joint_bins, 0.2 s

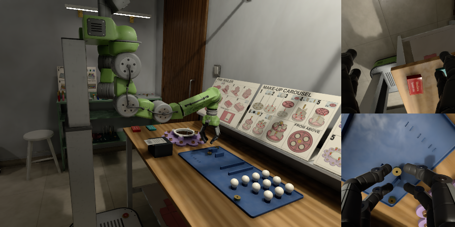R joints 1 0 63 46 126 141 -7, 545 -204 105, 0 0 -100, -66 75 0, 18, tips 18 -17 147, 18 17 146, -18 17 146, -18 -17 147. L joints 63 -18 86 46 118 150 -142, 269 564 151, 0 0 -100, 95 -31 0, 126, tips 18 74 147, 18 -74 147, -18 -74 147, -18 74 147. Torso joints 697. Base. Camera -130 -1120 539, 41 88 -25, 91 -42 4

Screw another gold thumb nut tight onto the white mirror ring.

126 131 131 115 137 116 68 36 128 128 128 128 128 128 128 128 128 128 128 128 128 128 128 128 128 128 128 255 128 128 128 128 128 128 128 128 128 128 128 128 128 128 128 128
